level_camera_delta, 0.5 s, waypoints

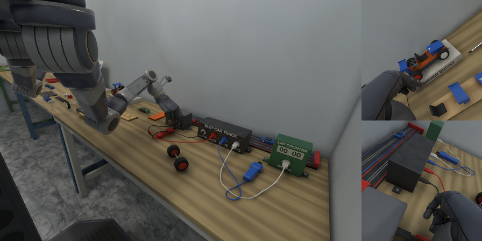R -21 344 782, 16 97 21, 75 2 -67, 26, tips 16 18 109, 16 76 111, 6 43 74, -10 39 64, -22 40 58. L -602 218 1103, 0 100 0, -62 0 -78, 96, tips 15 12 123, 21 -106 124, 4 -106 125, -13 -107 122, -28 -104 102. Base. Camera 414, 2 41 91, 100 -4 0

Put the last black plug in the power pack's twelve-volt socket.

R468453421505460496513t497491506i498507505m500500501r500501501l501500501 L500500500500500500500 B500500500
